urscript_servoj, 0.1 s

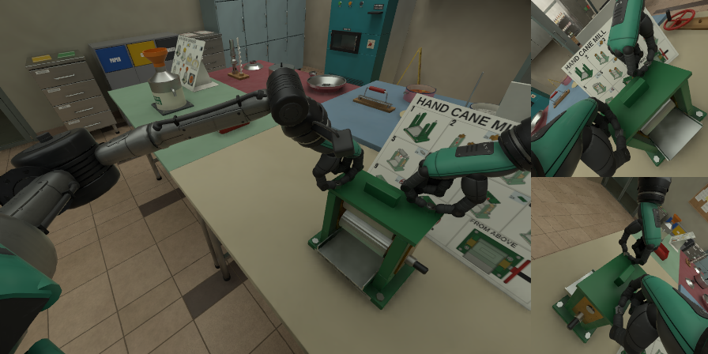R joints 83 46 -68 99 100 -71 -29, 496 -82 993, -1 -1 -100, 20 98 -1, 4, tips 18 34 107, 18 61 109, 6 44 65, -10 41 58, -21 41 53. L joints 81 49 -68 114 70 -70 24, 496 77 993, 0 0 -100, -77 64 1, 3, tips 19 -34 106, 18 -61 108, 7 -44 65, -10 -40 58, -21 -40 53. Torso joints 244. Base. Head 26 33. Camera 134 40 1306, 68 36 -64, 43 -90 -5
servoj([1.4454, 0.8066, -1.1793, 1.7287, 1.7383, -1.2430, -0.5074]) # right
rq_move(245) # right
set_thumb([0.018, 0.034, 0.107]) # right
set_index([0.018, 0.061, 0.109]) # right
set_middle([0.006, 0.044, 0.065]) # right
set_ring([-0.010, 0.041, 0.058]) # right
set_little([-0.021, 0.041, 0.053]) # right
servoj([1.4168, 0.8555, -1.1790, 1.9946, 1.2235, -1.2177, 0.4159]) # left
rq_move(246) # left
set_thumb([0.019, -0.034, 0.106]) # left
set_index([0.018, -0.061, 0.108]) # left
set_middle([0.007, -0.044, 0.065]) # left
set_ring([-0.010, -0.040, 0.058]) # left
set_little([-0.021, -0.040, 0.053]) # left
set_torso([0.244])
set_base([0.000, 0.000, 0.0000])
set_head([0.4495, 0.5779])

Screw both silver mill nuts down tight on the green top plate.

servoj([1.4780, 0.8986, -1.2450, 1.9336, 1.4325, -1.1296, 0.1222]) # right
rq_move(255) # right
set_thumb([0.021, 0.059, 0.088]) # right
set_index([0.024, 0.033, 0.087]) # right
set_middle([0.006, 0.044, 0.063]) # right
set_ring([-0.010, 0.041, 0.057]) # right
set_little([-0.021, 0.041, 0.052]) # right
servoj([1.3901, 0.8215, -1.1323, 1.8234, 1.5700, -1.1934, -0.2439]) # left
rq_move(255) # left
set_thumb([0.021, -0.058, 0.089]) # left
set_index([0.025, -0.034, 0.088]) # left
set_middle([0.007, -0.044, 0.064]) # left
set_ring([-0.010, -0.041, 0.057]) # left
set_little([-0.021, -0.041, 0.052]) # left
set_base([0.000, 0.000, -0.0002])
